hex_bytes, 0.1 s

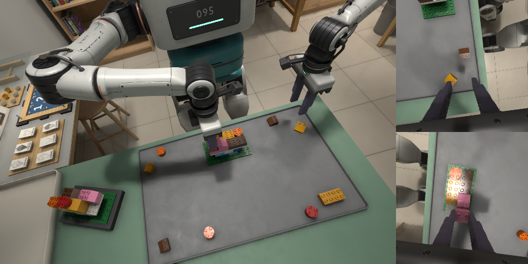R -42 568 319, 0 100 0, 22 0 -98, 30. L 254 588 443, 0 100 0, -22 0 98, 47. Base. Camera 1470, -13 84 52, 99 15 0

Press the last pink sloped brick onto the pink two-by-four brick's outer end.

800800800800800800FFF800800800800800800A13800800800
